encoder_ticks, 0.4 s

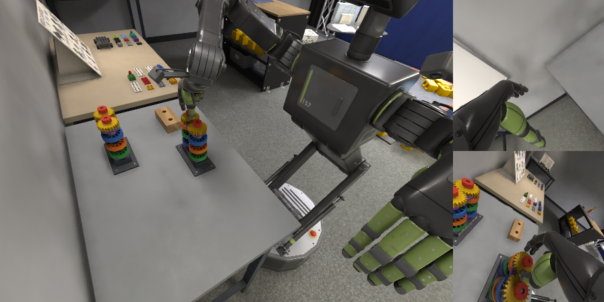R joints 128 20 -124 93 -70 107 -24, 456 -191 180, 1 -1 -100, -16 -99 0, 40, tips 14 21 124, 24 75 125, 6 77 125, -10 41 61, -21 40 55. L joints 117 71 -74 112 90 -97 40, 417 326 309, 0 0 -100, -100 0 0, 96, tips 15 12 123, 21 -106 124, 4 -106 125, -13 -107 122, -28 -104 102. Torso joints 336. Base. Camera 669 310 565, -42 -57 -71, -84 53 7
3500,2280,642,3110,1255,3265,1777,40,14,21,124,24,75,125,6,77,125,-10,41,61,-21,40,55,3381,2854,1205,3317,3067,941,2506,96,15,12,123,21,-106,124,4,-106,125,-13,-107,122,-28,-104,102,336,0,0,2048

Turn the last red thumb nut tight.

3500,2281,642,3110,1255,3265,1777,37,15,21,124,23,72,125,6,73,125,-10,41,64,-22,40,58,3381,2854,1205,3317,3067,941,2506,96,15,12,123,21,-106,124,4,-106,125,-13,-107,122,-28,-104,102,336,0,0,2048
